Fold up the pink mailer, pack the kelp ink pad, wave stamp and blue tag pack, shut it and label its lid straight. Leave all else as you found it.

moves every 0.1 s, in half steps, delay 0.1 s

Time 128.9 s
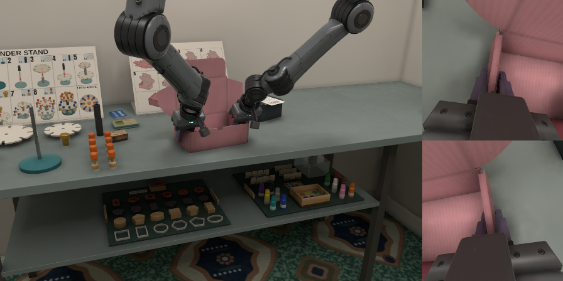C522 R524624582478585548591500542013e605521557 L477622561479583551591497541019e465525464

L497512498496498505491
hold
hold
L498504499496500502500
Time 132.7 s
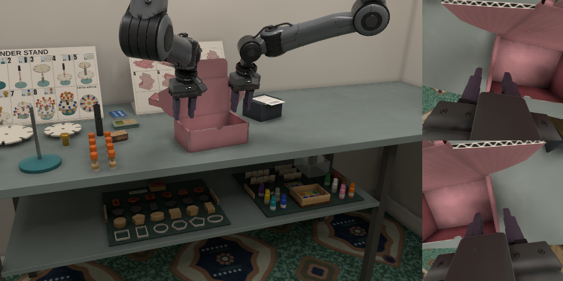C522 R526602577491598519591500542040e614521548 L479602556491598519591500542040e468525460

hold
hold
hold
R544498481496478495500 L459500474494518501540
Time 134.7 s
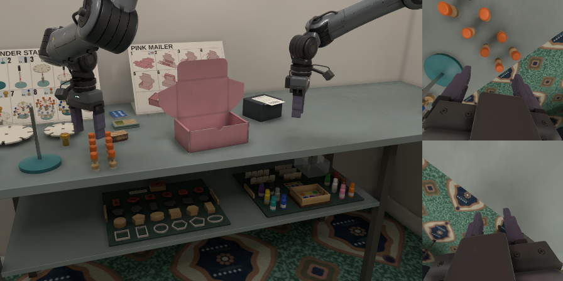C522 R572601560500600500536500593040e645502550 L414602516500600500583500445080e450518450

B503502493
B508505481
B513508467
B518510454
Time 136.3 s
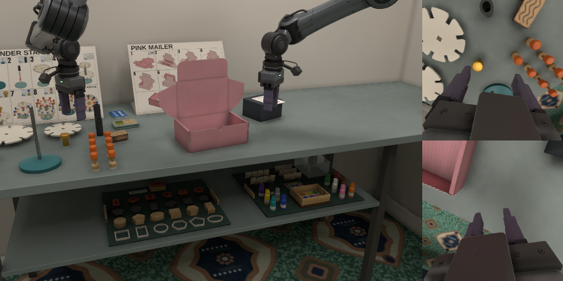C522 R552601577500600500549500587040e623503556 L389602557500600500575500434080e416518486

hold
hold
hold
hold
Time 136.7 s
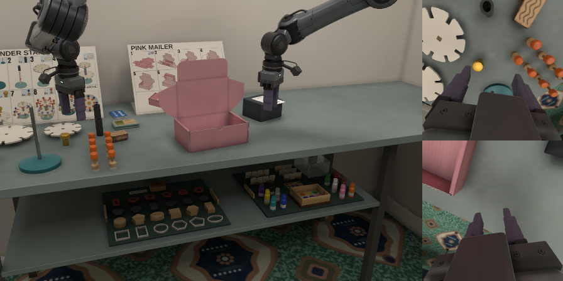C522 R552601577500600500549500587040e623503556 L390602557500600500575500434080e416518486

hold
R538500466500492500500 L532496534500528500500
R575500434500484500500 L564492568500554500500
R595498424500480500500 L580494583500560500500
R583500430502482501500 L573494583500556500500
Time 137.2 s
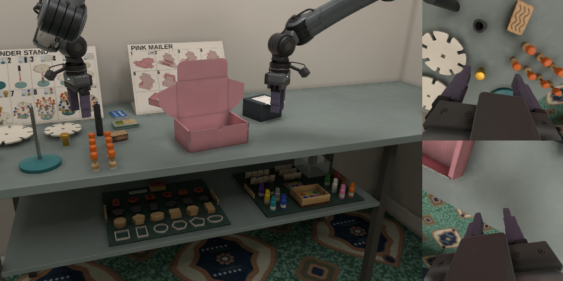C522 R560601570500600499543500590040e630495556 L396601564500600500560500420080e415519491

R549500455502490501500 L562494587500542500500
L557500591500524500500
L548504599500504500500
L541510599500490500500
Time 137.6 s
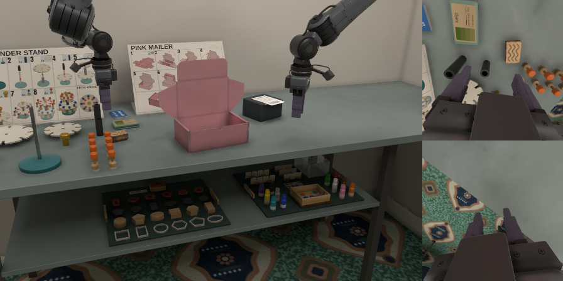C522 R572601560500600500535500594040e638484556 L411601583500600500531500405080e416521507

L537530591500484500500
L531554576501484498500
R501500498 L519580544
L505592516
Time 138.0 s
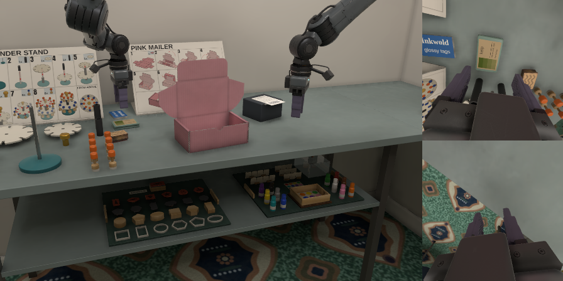C522 R572601560500600500536500593040e637485556 L420608603500600499540499408080e419519526

L496562499502498501500
L497520498
hold
hold
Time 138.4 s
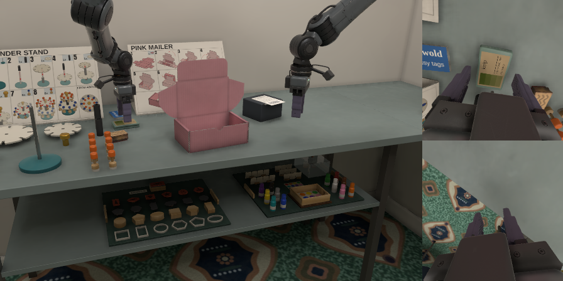C522 R572601560500600500536500593040e638484556 L420620606500600500541500409080e420518533

hold
hold
L500520500
L499538502
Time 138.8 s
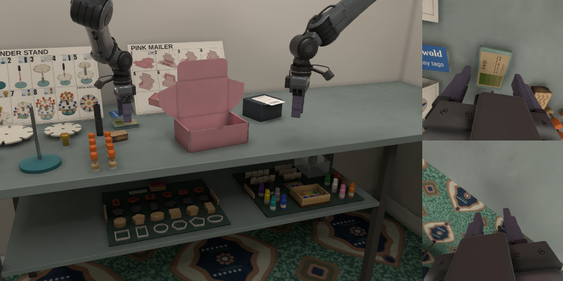C522 R572601560500600500536500593040e637484556 L420622605500600500541500409080e420517534

L500534503
L499522502
L498512499
hold
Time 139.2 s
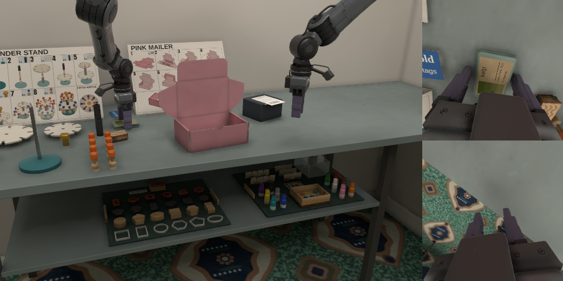C522 R572601560500600500536500593040e637484556 L420628606500600500541500409080e422516538

hold
L500500500500500500479
hold
hold
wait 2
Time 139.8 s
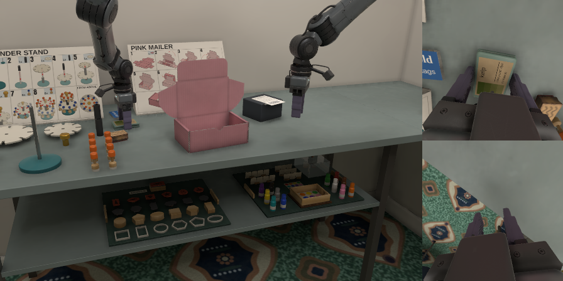C522 R572601560500600500536500593040e637484556 L420628606500600500541500409064e422516538

hold
L500496500500500500495
L500478500
L500456500
L500428500
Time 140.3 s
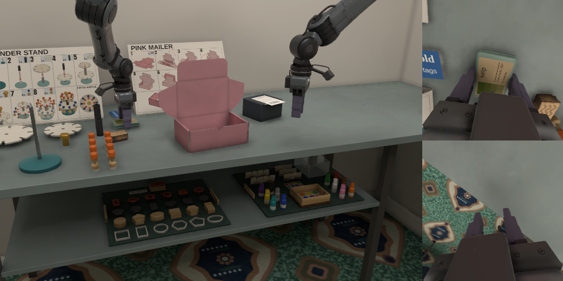C522 R572601560500600500536500593040e638484556 L420626606500600500541500409063e421517537

L500410500
L497440500e502508477
L497480500
hold
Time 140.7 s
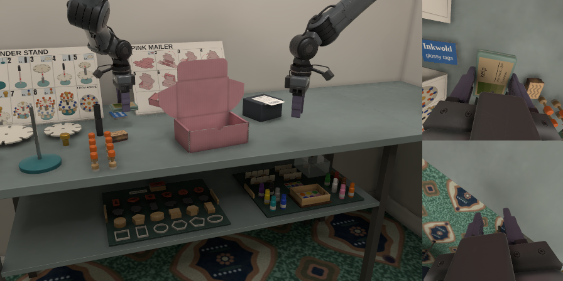C522 R572601560500600500536500593040e637484556 L420610606500600500541500409063e420519529

hold
L514470475
L527444445
L534462415
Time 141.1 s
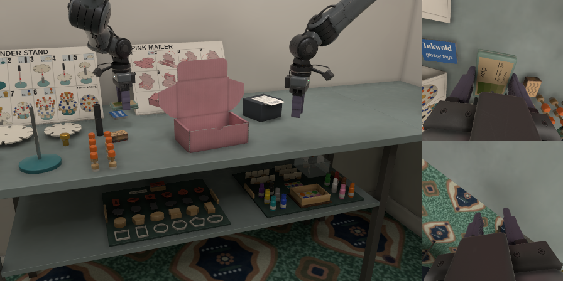C522 R572601560500600500536500593040e637484556 L422605602500600501541500409063e422521521

L543488400
L548498393
L548500393
L549502395
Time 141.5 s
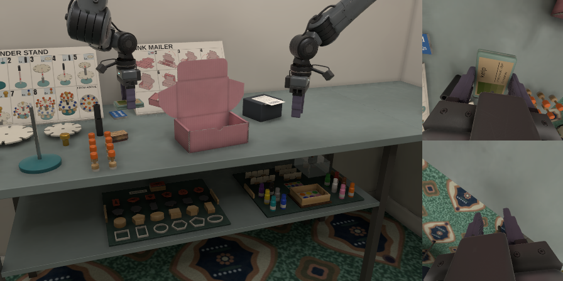C522 R572601560500600500536500593040e637484556 L431602580500600500541500409063e426524499

L551502396
L553502397
L558502403
L577500431
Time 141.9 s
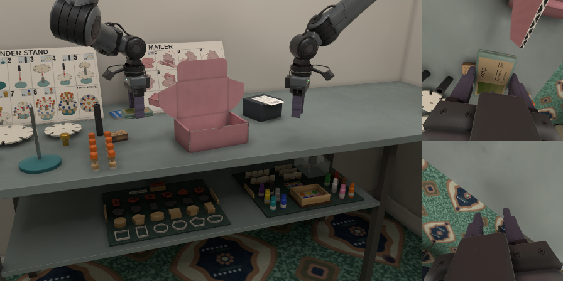C522 R572601560500600500536500593040e637484556 L441602560500600500541500409063e423520483

L598498463
L606498502
L607498531
R499500502 L606498545
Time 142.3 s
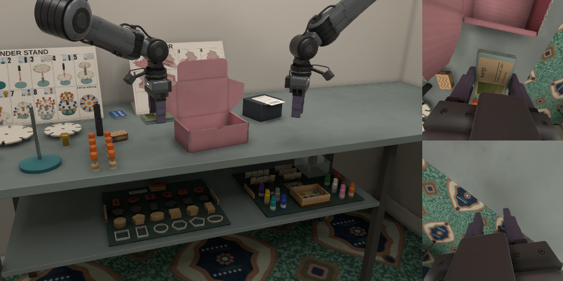C522 R572601560500600500536500593040e637484556 L464602552500600500541500409063e423519482

L608500546
L602514544
L591536539
L562568527
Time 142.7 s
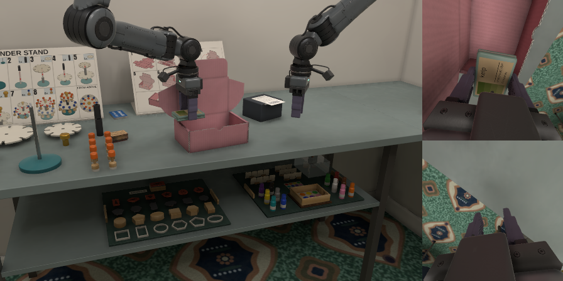C522 R572601560500600500536500593040e637484556 L485603561500600500541500409063e431524495

L530594513
L508596503
L500578500500500500511
L498544499
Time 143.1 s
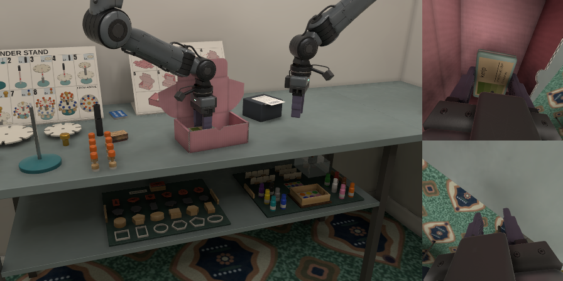C522 R572601560500600500536500593040e637484556 L494622565500600500541500409063e436526510

hold
hold
L498500499
hold
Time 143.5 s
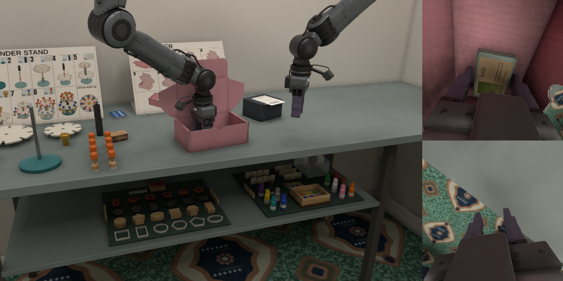C522 R572601560500600500536500593040e637484556 L494627564500600500541500409074e438526512

hold
hold
L500448500
L498400499
L477392490
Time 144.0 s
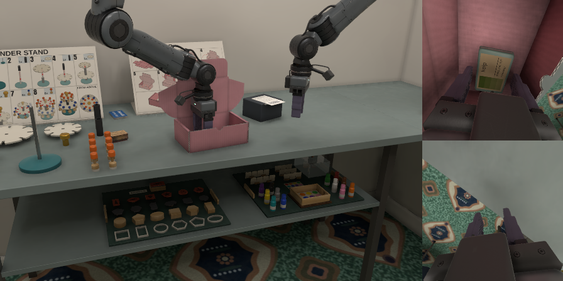C522 R572601560500600500536500593040e637484556 L494619565500600500541500409074e436526510

L453408479
L422442467500500500500
L400478457500500500482
L388496453
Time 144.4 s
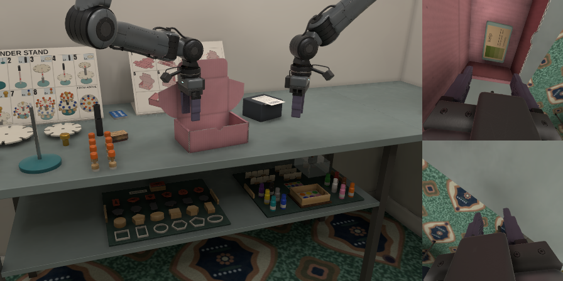C522 R572601560500600500536500593040e637484556 L478603558500600500541500409074e427523490

L389500454
L390500457
L388500463
L390500492500496500500
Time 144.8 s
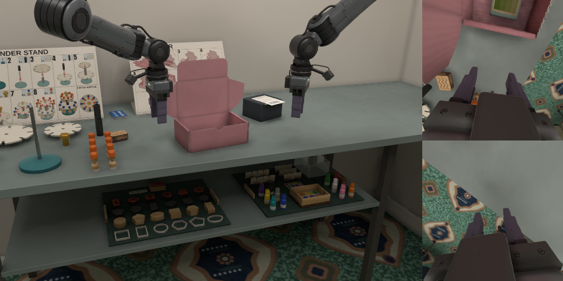C522 R572601560500600500536500593040e637484556 L453602548500600500541500409056e418515476

L394500528500492500500
L407500560499488502500
L417502580499486502500
L424510588500488500500
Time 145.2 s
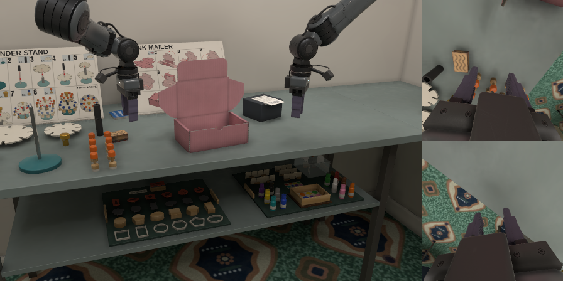C522 R572601560500600500536500593040e637484556 L432603559500600500549500413056e421519482

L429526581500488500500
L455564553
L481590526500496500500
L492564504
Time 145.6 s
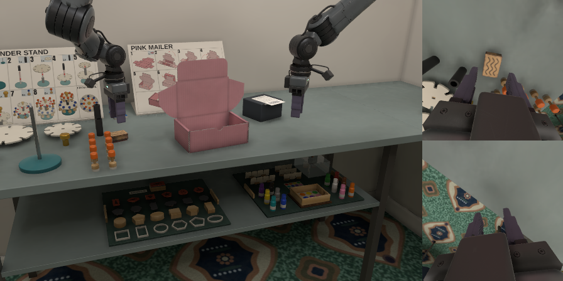C522 R572601560500600500536500593040e637484556 L421615572501600499554499416056e417520497

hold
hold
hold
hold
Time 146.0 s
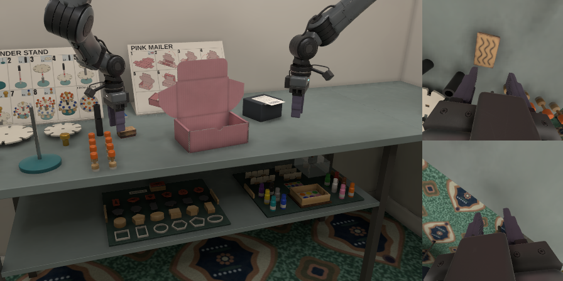C522 R572601560500600500536500593040e637484556 L421618572501600500554500416056e416520498

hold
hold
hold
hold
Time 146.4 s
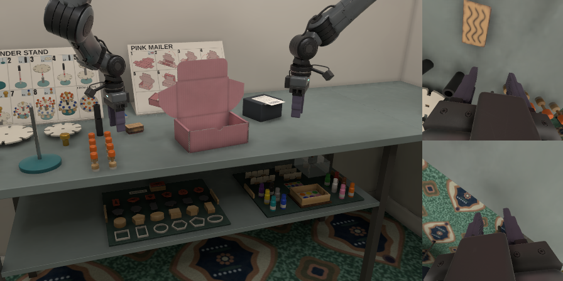C522 R572601560500600500536500593040e637484556 L421618572501600500554500416056e416520497

L517500553500504500500
L534500598500506500500
L527498580502504501500
L508500523
